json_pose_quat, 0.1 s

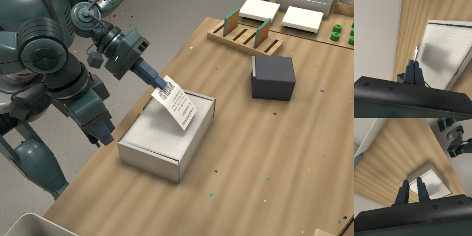R 450 -198 201, 14 19 -97, -91 40 -6, 20. L 453 -6 181, 82 8 -57, -57 -5 -82, 0. Base. Camera 776 -486 660, -35 61 -71, 87 50 0
{"right": {"position": [0.450, -0.198, 0.201], "rotation": [0.113, -0.544, 0.830, 0.040], "gripper": 0.020}, "left": {"position": [0.453, -0.006, 0.181], "rotation": [0.343, -0.654, 0.599, -0.309], "gripper": 0.000}, "base": [0.000, 0.000, 0.000]}

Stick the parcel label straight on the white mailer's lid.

{"left": {"position": [0.453, -0.006, 0.177]}}
